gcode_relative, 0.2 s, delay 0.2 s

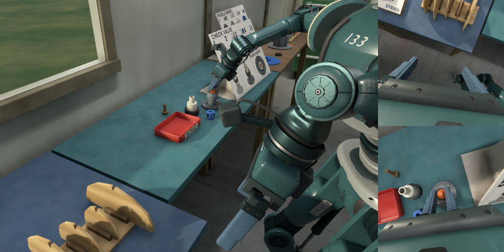R 415 -427 88, 46 -25 -85, -47 -88 0, 21. L 334 353 221, 41 2 -91, -24 -96 -13, 110. Base. Camera 363 655 538, 12 -85 -51, -99 -14 -1

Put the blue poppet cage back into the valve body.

T1 G91 G1 X-0.2 Y0.1 Z4.1 A0.0 B0.0 C0.0 S26.6
